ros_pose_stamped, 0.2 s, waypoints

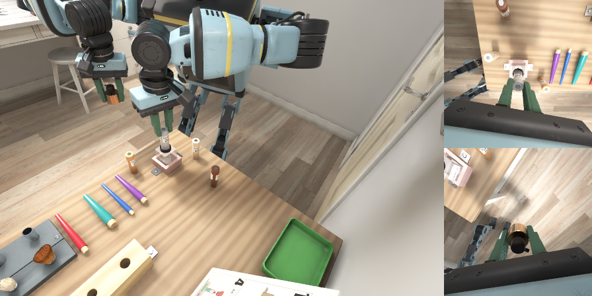R 473 -131 133, -1 -1 -100, 54 -84 0, 37. L 542 71 138, -1 0 -100, 84 -54 -1, 20. Base. Camera 915 315 520, -69 -16 -71, -32 94 10
right_pose: {position: {x: 0.4728, y: -0.1315, z: 0.1326}, orientation: {x: 0.960, y: 0.279, z: -0.006, w: 0.001}}
right_gripper: {position: 0.0370}
left_pose: {position: {x: 0.5421, y: 0.0711, z: 0.1382}, orientation: {x: -0.876, y: -0.482, z: 0.004, w: 0.003}}
left_gripper: {position: 0.0204}
base: {forward: 0.0000, left: 0.0000, turn_left: 0.000}

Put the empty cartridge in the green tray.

right_gripper: {position: 0.0280}
left_pose: {position: {x: 0.5452, y: 0.0830, z: 0.1632}, orientation: {x: -0.876, y: -0.482, z: 0.003, w: 0.003}}
left_gripper: {position: 0.0122}
base: {forward: -0.0001, left: 0.0000, turn_left: 0.000}
